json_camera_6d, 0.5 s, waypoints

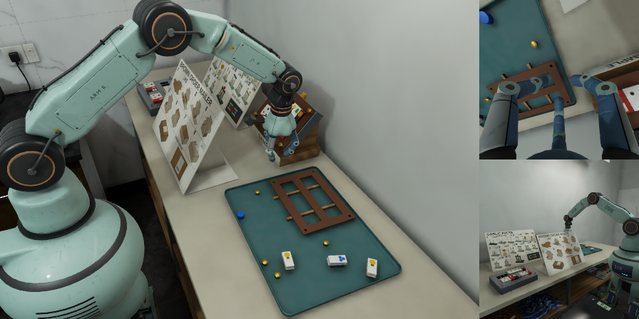R 114 -21 1070, -1 76 65, 51 -55 66, 41, tips 0 -28 146, 24 14 147, -25 14 147. Base. Camera 792, 0 -77 -64
{"arm": {"position": [0.114, -0.021, 1.070], "rotation": [-0.861, -0.334, 0.383, 0.508, -0.552, 0.661], "gripper": 0.041, "thumb": [0.000, -0.028, 0.146], "index": [0.024, 0.014, 0.147], "middle": [-0.025, 0.014, 0.147]}, "base": [0.000, 0.000, 0.000]}

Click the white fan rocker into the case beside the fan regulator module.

{"arm": {"position": [0.196, 0.114, 0.944], "rotation": [-0.861, -0.331, 0.386, 0.508, -0.549, 0.664], "gripper": 0.041, "thumb": [0.000, -0.028, 0.147], "index": [0.024, 0.014, 0.147], "middle": [-0.025, 0.014, 0.147]}, "base": [0.000, 0.000, 0.000]}
